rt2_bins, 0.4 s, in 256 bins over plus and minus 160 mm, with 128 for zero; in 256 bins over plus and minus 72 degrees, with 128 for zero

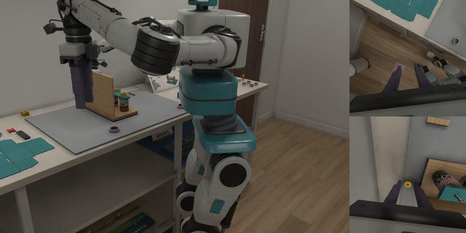R 573 -446 828, 20 17 -97, -65 76 0, 44. L 441 260 1067, 0 0 -100, -26 -97 0, 44. Base. Camera 273 1101 1359, -10 -92 -38, -100 10 2

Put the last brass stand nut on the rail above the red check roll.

0 128 128 127 128 128 127 246 128 128 128 128 128 128 167 128 128 128
